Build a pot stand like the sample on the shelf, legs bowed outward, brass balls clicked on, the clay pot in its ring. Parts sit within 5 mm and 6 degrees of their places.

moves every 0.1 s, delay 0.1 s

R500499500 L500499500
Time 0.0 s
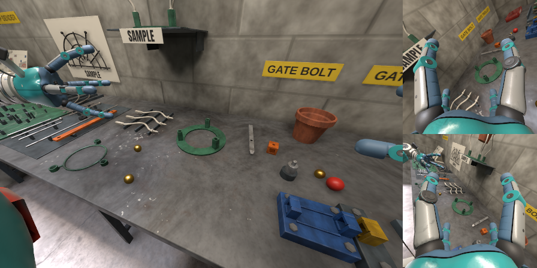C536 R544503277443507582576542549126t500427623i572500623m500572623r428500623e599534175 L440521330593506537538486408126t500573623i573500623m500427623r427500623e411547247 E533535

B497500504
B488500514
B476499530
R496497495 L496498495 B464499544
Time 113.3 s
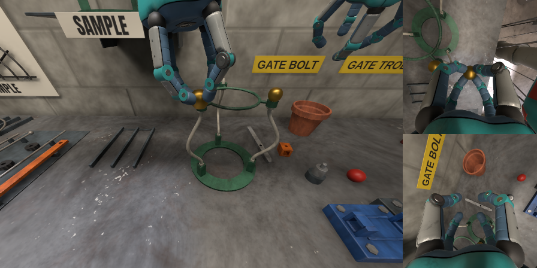C537 R564501325529579554465561429043t500472623i528500623m500528623r472500623e618454274 L500514294518597485575477438016t500516620i516500620m500486619r486500619e420480298 E503537

L516490542504487501500
L514495545505485501500
L512499548506484501500
L511501550506483501500
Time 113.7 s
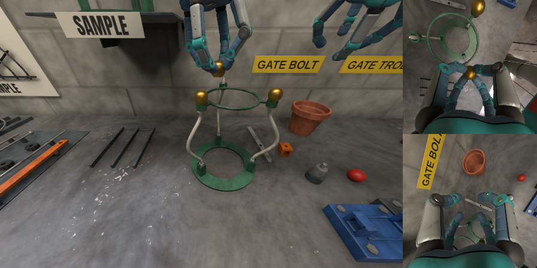C537 R564501325529579554465561429043t500472623i528500623m500528623r472500623e618454274 L507509313519598494586481452016t500516620i516500620m500486619r486500619e428474300 E503537

L511502551506482501500
L510503549506483501500
L507507535505488500500
L504510519504493500500
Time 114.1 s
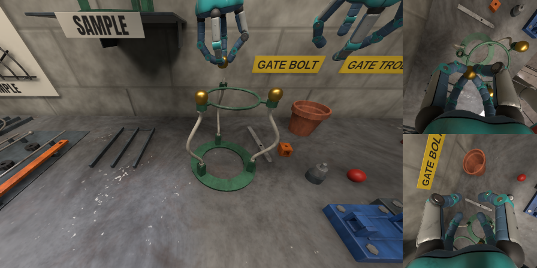C537 R564501325529579554465561429043t500472623i528500623m500528623r472500623e618454274 L512511335517598507596485475016t500516620i516500620m500486619r486500619e438470299 E503537

L502508507
hold
hold
hold
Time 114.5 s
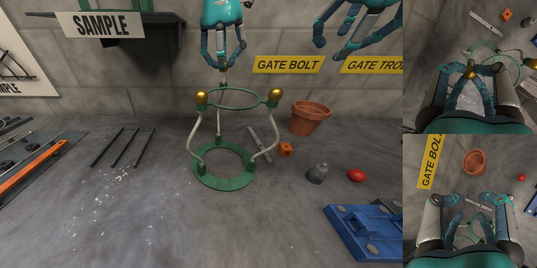C537 R564501325529579554465561429043t500472623i528500623m500528623r472500623e618454274 L513514341516598511597486480016t500516620i516500620m500486619r486500619e442471299 E503537

L499498499
hold
hold
L500498498
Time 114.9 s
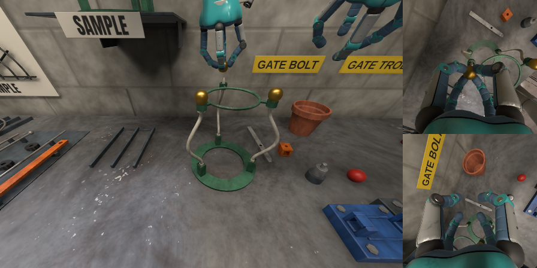C537 R564501325529579554465561429043t500472623i528500623m500528623r472500623e618454274 L513514341516598511597486480016t500516620i516500620m500486619r486500619e441471299 E503537

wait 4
L500500498
L501501498
L502502499
L503503499
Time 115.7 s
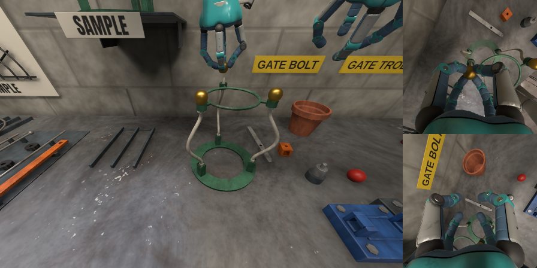C537 R564501325529579554465561429043t500472623i528500623m500528623r472500623e618454274 L513514341516598511597486480016t500516620i516500620m500486619r486500619e441471299 E503537

L502504499
L501503498
L501502498
L501502499
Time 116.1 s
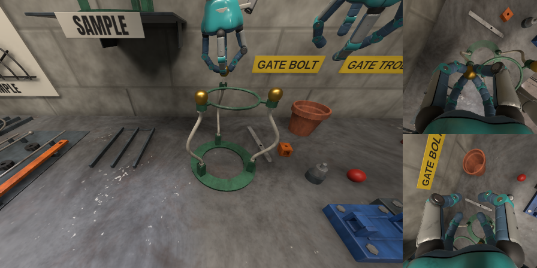C537 R564502325529579554465561429043t500472623i528500623m500528623r472500623e618454274 L514517341516598511597486480016t500516620i516500620m500486619r486500619e442472299 E503537

L500502499
L499502499
L499502499
L500503499
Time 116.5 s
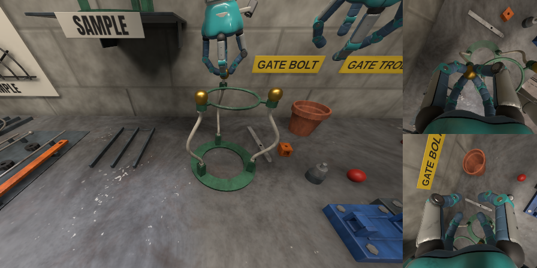C537 R564502325529579554465561429043t500472623i528500623m500528623r472500623e618454274 L514518341516598511597486480016t500516620i516500620m500486619r486500619e442473299 E503537

L500503499
L500503499
L500502499
L500501498
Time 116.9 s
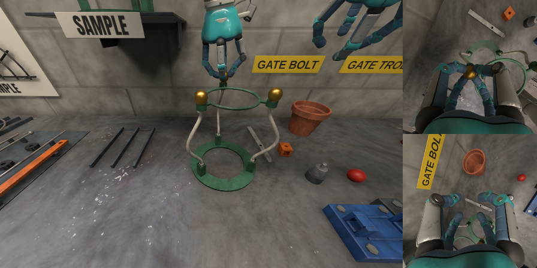C537 R564502325529579554465561429043t500472623i528500623m500528623r472500623e618454274 L514520341516598511597486480016t500516620i516500620m500486619r486500619e442474299 E503537

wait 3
L500500499
L500501499
L500503499
L500506499
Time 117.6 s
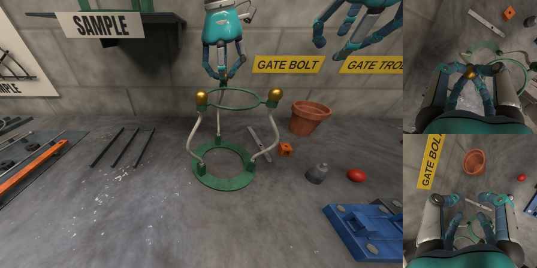C537 R564501325529579554465561429043t500472623i528500623m500528623r472500623e618454274 L514520341516598511597486480016t500516620i516500620m500486619r486500619e442474299 E503537

L500508499
L499509499
L499511500
L499512500
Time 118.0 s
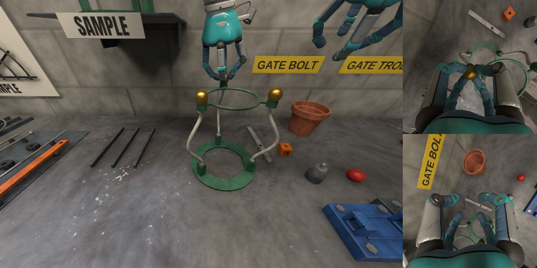C537 R564501325529579554465561429043t500472623i528500623m500528623r472500623e618454274 L514521341517598512597486480016t500516620i516500620m500486619r486500619e442475299 E503537

L499513499
L499514499
L499516500
L499517500
L499518499
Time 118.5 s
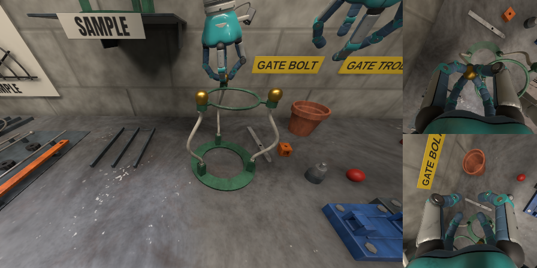C537 R564501325529579554465561429043t500472623i528500623m500528623r472500623e618454275 L514521341517598513597485480017t500516620i516500620m500486619r486500619e442475299 E503537

L499519499
L500500502500500500500
hold
hold
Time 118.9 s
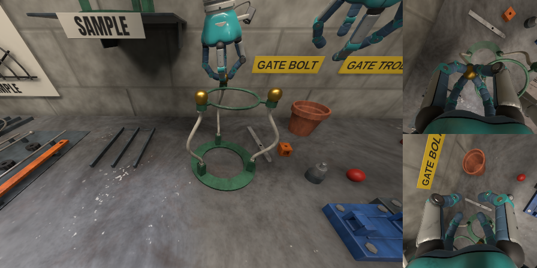C537 R564502325529579554465561429043t500472623i528500623m500528623r472500623e618454274 L514521341517598513597486480016t500516620i516500620m500486619r486500619e442474299 E503537

hold
hold
hold
hold
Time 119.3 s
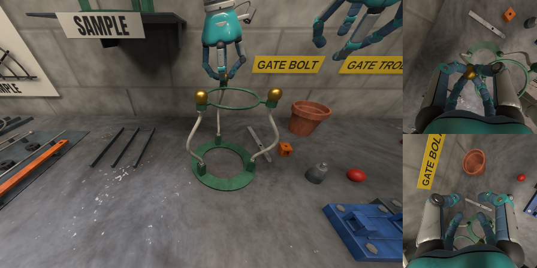C537 R564501325529579554465561429043t500472623i528500623m500528623r472500623e618454274 L514521341517598513597486480016t500516620i516500620m500486619r486500619e442474299 E503537

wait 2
Rt500498501i503500501m500502501r497500501
Rt500488503i517500504m500511503r483500504
Rt500473504i541500500m500527504r459500500
Rt500463500i552500492m500538500r448500492
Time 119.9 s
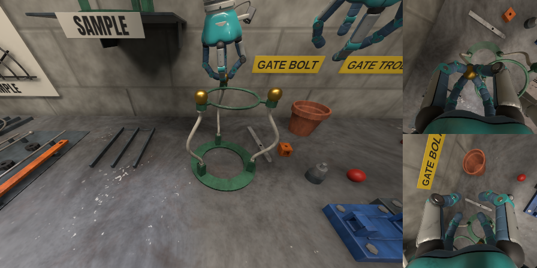C537 R564501325529579554465561429049t500469624i532500625m500531624r468500625e618454274 L514521341517598513597486480016t500516620i516500620m500486619r486500619e442474299 E503537

Rt500467497i546500487m500534497r454500487
Ri529500487r471500487
Ri515500491r486500491
Ri510500492r489500492
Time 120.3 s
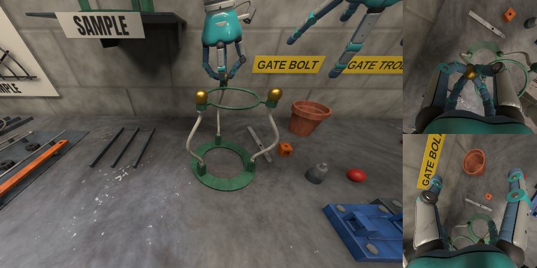C537 R564501325529579554465561429126t500430624i585500617m500569625r414500617e618454274 L514521341517598513597486480016t500516620i516500620m500486619r486500619e442474299 E503537

Rr493500495
Ri505500496r495500496 L500499499
hold
L500499500
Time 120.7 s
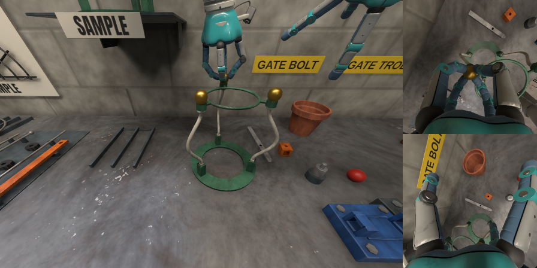C537 R564501325529579554465561429126t500427623i595500609m500572623r404500609e618454274 L514521341517598512597486480016t500516620i516500620m500486619r486500619e442474299 E503537

Rr498500498
R500499499 L500498499500500500500
hold
hold
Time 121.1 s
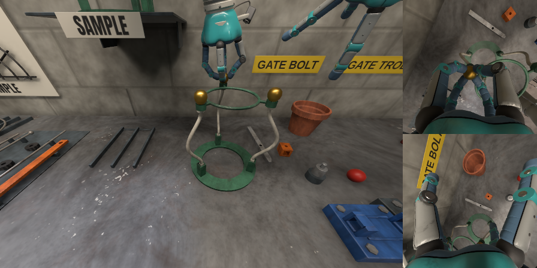C537 R564502325529579554465561429126t500427623i596500608m500572623r406500610e618454274 L514521341517598512597486480016t500516620i516500620m500486619r486500619e442474299 E503537

Rr497500497
R501500499
R507505503499503502500 L501500499
R515511507499506505500r498500498 L501500500t500475481i464500469m500534470r534500470
R525519512498509509500 Lt500490495i485500492m500514492r514500492
R531526517498512511500 L500497499t500501500i500500501m500500501r500500501
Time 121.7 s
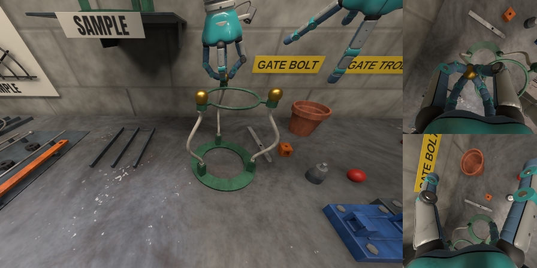C537 R566504326528580552461560430126t500427623i596500608m500572623r406500610e620456273 L514521341517598512597486480016t500516620i516500620m500486619r486500619e442474299 E503537

R530529519498514512500 L500488499t500502500i501500500m500498500r499500500
R526530519499514512500 L499478499t500503500i502500500m500497500r498500500
R522529519500513513500 L498468500502500499500t500504500i504500500m500496500r497500500
R520527519500513513500 L499464501504501499500t500506501i508500501m500491502r491500502
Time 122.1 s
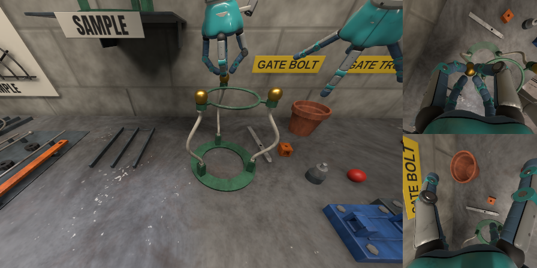C538 R580517335523587544437548439126t500427623i596500608m500572623r406500611e626463268 L514516341517598512597486480021t500519620i517500621m500485619r484500620e442472299 E503537

R519524520501513513500 L500459506507502498500t500506502i508500502m500491503r490500503
R517522521501512513500 L501455511510503498500t500506502i507500501m500492502
R517520521501512513500 L501452515513504497500t500504502i505500501m500494502r494500502
R517517521502513513500 L501451517515505497500
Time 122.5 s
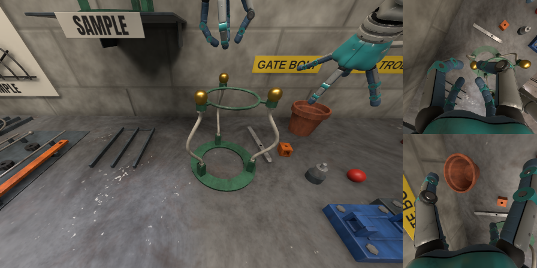C537 R588529344513590541418533453126t500427623i596500608m500572623r406500611e627470267 L514499344520596522596485476037t500526622i525500622m500476622r475500622e440462299 E503537

R517514521502513513500 L501451519516505496500
R517514521502512513500 L501451521516504496500t500501500
R516514521502512513500 L501452522516504496500r499500500
R517514520501512512500 L501454522516505497500m500499500
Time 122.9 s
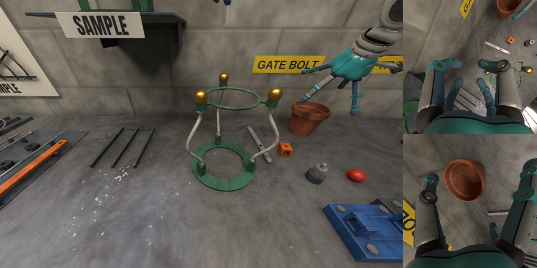C537 R595536354502591541406516471126t500427623i596500608m500572623r406500611e626477267 L515478353527587541593487466042t500528623i528500623m500472623r472500623e439452298 E503537

R513515517501510510500 L501462517513504497500
R509515512501507507500r497500497 L500473512509502498500
R505508506501504504500 L500486506505501499500
R502502501
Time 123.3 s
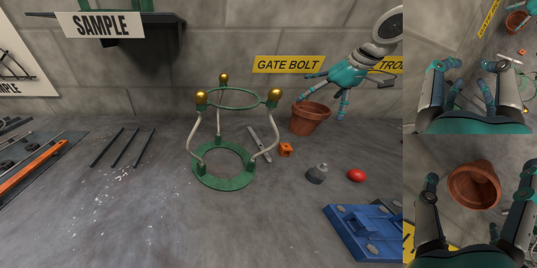C537 R601544362495590543401501485126t500427623i596500608m500572623r406500611e622483270 L515462362533577555590491459043t500528623i528500623m500472623r472500623e439446297 E503537

L500498498500500500500
L499499498
hold
hold
R499497499 L500499499
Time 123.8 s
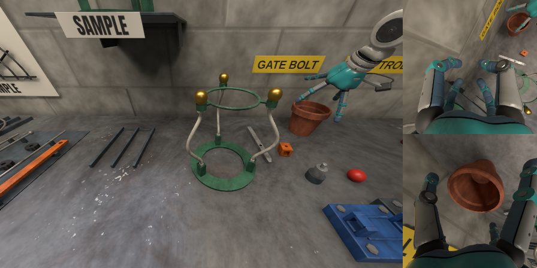C537 R601545362494590543401500486126t500427623i596500608m500572623r406500611e622483270 L515461362534576556590491458044t500528623i528500623m500471623r472500623e439446297 E503537

hold
L500499499
hold
hold
R500504499 L500499498
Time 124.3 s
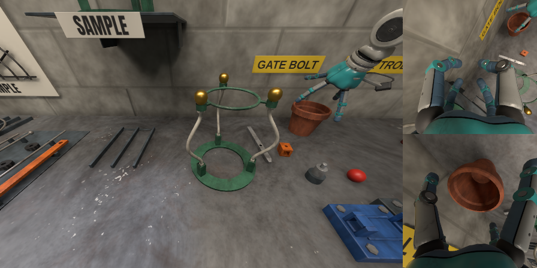C537 R601544362494590543401500486126t500427623i596500608m500572623r406500611e622483270 L515461362534576556590491458044t500528623i528500623m500471623r472500623e439446297 E503537

R500510499
R499513499
R499513500
R500512500
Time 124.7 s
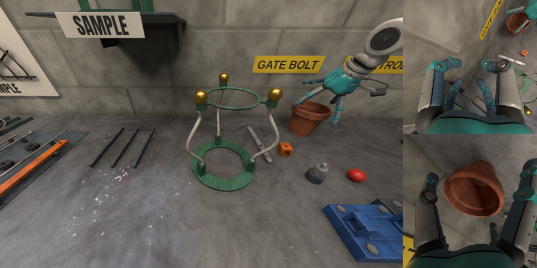C537 R601549362494590543401500486126t500427623i596500608m500572623r406500611e621485270 L515461362534576556590491458044t500528623i528500623m500471623r472500623e439446297 E503537

R500511500 L500498499
R499508500
R500505500
hold
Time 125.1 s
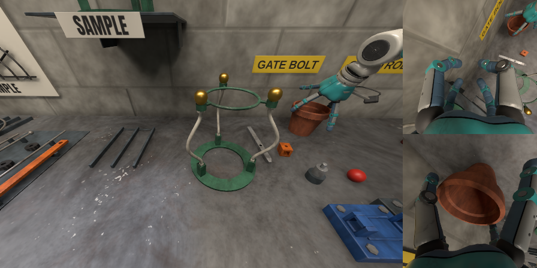C537 R601554363494590543401500486126t500427623i596500608m500572623r406500611e619488271 L515461362534576556590491458044t500528623i528500623m500471623r472500623e439446297 E503537

hold
R499499499t500504500m500496500r498500498
Rt500505500
Rt500505500m500496500
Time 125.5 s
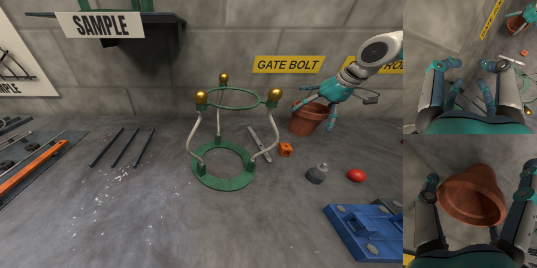C537 R601555363494590543401500486126t500429623i596500608m500570624r406500611e619489271 L515461362534576556590491458044t500528623i528500623m500471623r472500623e439446297 E503537

Rt500504500m500496500
Rt500504500
Rm500497500
Rt500498500m500497499
Rm500497499
Rt500504501m500495501
Rt500516502i497500503m500480503r499500499
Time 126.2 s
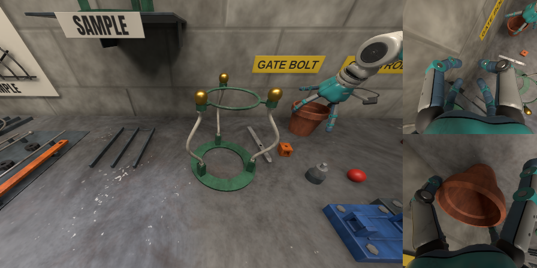C537 R601555363494590543401500486118t500432623i596500608m500564623r407500611e619489271 L515461362534576556590491458044t500528623i528500623m500471623r472500623e439446297 E503537

Rt500526502i495500504m500466501r502500502
Rt500527501i495500504m500460499r505500504
Rt500528500i495500504m500459497r505500504
Ri495500504r505500504
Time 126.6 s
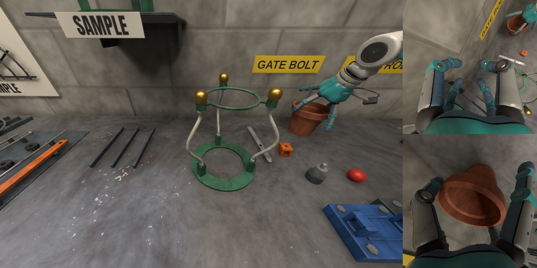C537 R601555363494590543401500486113t500436624i591500612m500562624r410500614e619489271 L515461362534576556590491458044t500528623i528500623m500471623r472500623e439446297 E503537

Ri495500504r504500503
Ri494500504r503500502
Ri494500504
R500497499i494500504
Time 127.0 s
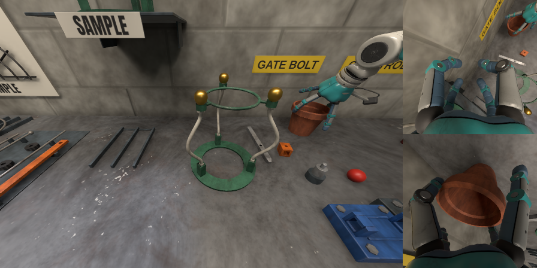C537 R601555363494590543401500486112t500436623i587500616m500562624r414500617e619489271 L515461362534576556590491458044t500528623i528500623m500471623r472500623e439446297 E503537

R500492499i495500503r501500501
R499486499m500460498r502500501
R497476498e506485499
R493468496
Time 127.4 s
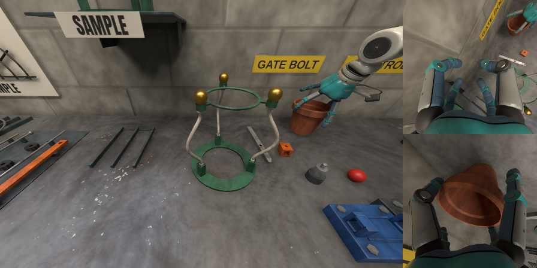C538 R601552363494590543401500486112t500436623i580500620m500562624r416500618e620488270 L515461362534576556590491458044t500528623i528500623m500471623r472500623e439446297 E503537

R484462493i499500501r502500501
R476460491r503500502
R470458490
R467458488i502500499
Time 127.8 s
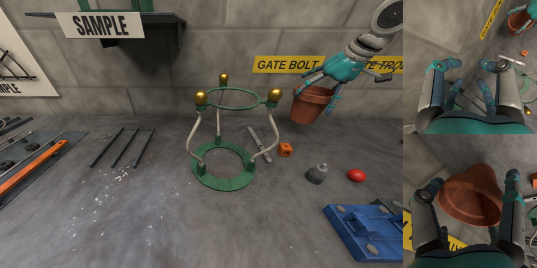C537 R593536360494590543401500486112t500437623i580500621m500562624r419500620e623480270 L515461362534576556590491458044t500528623i528500623m500471623r472500623e439446297 E503537

R466458487i503500498r500500499
R466459486i504500497r499500499
R466460485i503500498r500500499
R466461483r503500501
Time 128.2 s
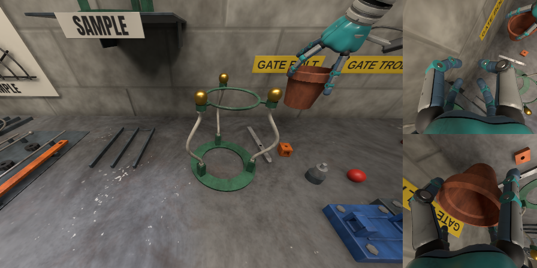C537 R578519354494590543401500486112t500437623i581500620m500562624r420500620e623472271 L515461362534576556590491458044t500528623i528500623m500471623r472500623e439446297 E503537

R465462480e493479505
R465463478r504500502
R465465476
R464466474
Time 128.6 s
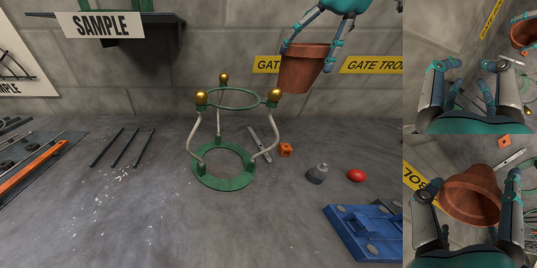C537 R563504346494590543401500486112t500437623i583500619m500562624r423500621e620464274 L515461362534576556590491458044t500528623i528500623m500471623r472500623e439446297 E503537

R464467473
R465469473
R463474474501500500500
R460479474
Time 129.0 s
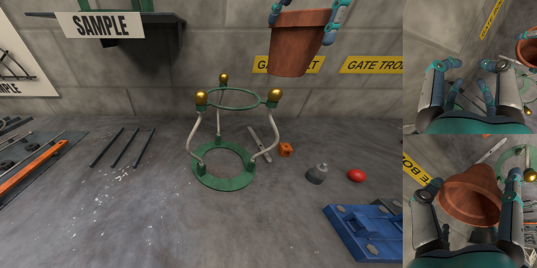C537 R549492336494590543401500486112t500437623i583500619m500562624r424500622e614457277 L515461362534576556590491458044t500528623i528500623m500471623r472500623e439446297 E503537

R457485475
R455491476
R454496476
R456499478
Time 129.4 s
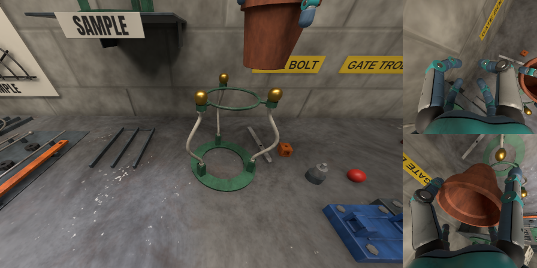C537 R528486324494590543401500486112t500437623i583500619m500562624r424500622e603452284 L515461362534576556590491458044t500528623i528500623m500471623r472500623e439446297 E503537

R468504484
R482508490
R493506495e494501502
Re499498500
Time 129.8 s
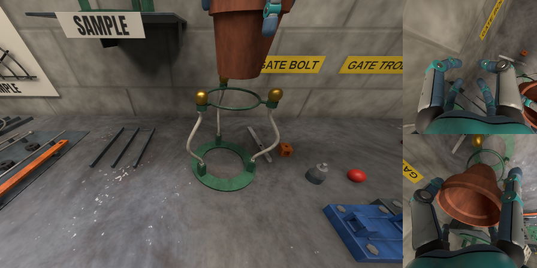C537 R516489318494590543401500486112t500437623i583500619m500562624r424500622e591452288 L515461362534576556590491458044t500528623i528500623m500471623r472500623e439446297 E503537

hold
hold
R500501499
R500505500
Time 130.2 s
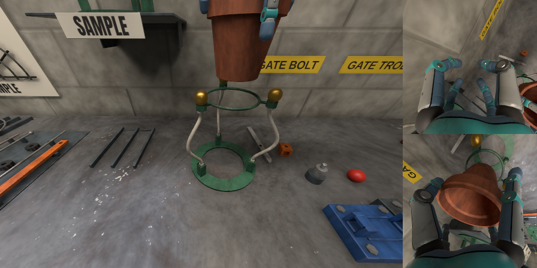C537 R516490318494590543401500486112t500437623i583500619m500562624r424500622e591452288 L515461362534576556590491458044t500528623i528500623m500471623r472500623e439446297 E503537

R499511501
R498515501501500501500
R499521500
R499526499m500461498
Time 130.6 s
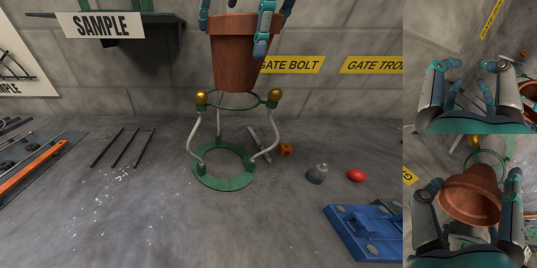C537 R516496320493590544401499487112t500437623i583500619m500562624r424500622e591455289 L515461362534576556590491458044t500528623i528500623m500471623r472500623e439446297 E503537

R499530499
R500532498
R501530498
R500526498
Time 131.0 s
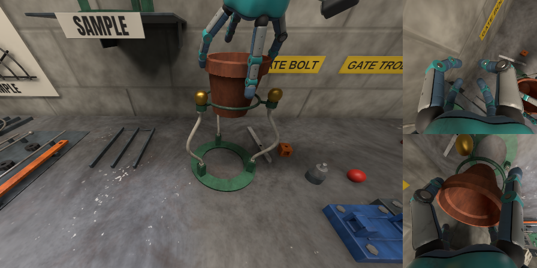C537 R516510320494590544401499486112t500437623i583500619m500562624r424500622e591463289 L515461362534576556590491458044t500528623i528500623m500471623r472500623e439446297 E503537

R500521498
R499515498
R500510498
R500506499
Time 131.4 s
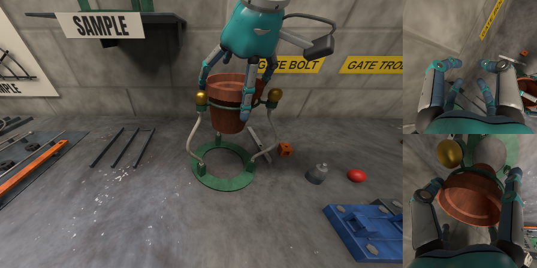C537 R515520320493590544401499486112t500437623i583500619m500562624r424500622e591470290 L515461362534576556590491458044t500528623i528500623m500471623r472500623e439446297 E503537

R500504499
R500502499
hold
R500498498
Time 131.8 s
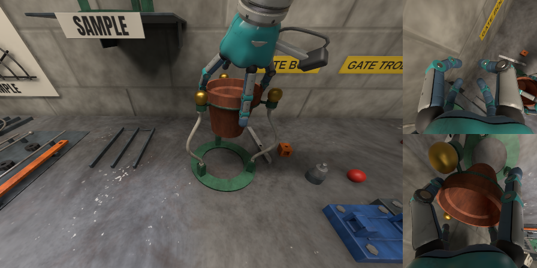C537 R515522320493590544401499486112t500437623i583500619m500562624r424500622e591471290 L515461362534576556590491458044t500528623i528500623m500471623r472500623e439446297 E503537

hold
hold
hold
hold
hold
R500499499
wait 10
Rt500521501i501500499m500471500
Rt500507501m500490501
Rt500499500i501500500m500501500
R500499499t500497500m500501500
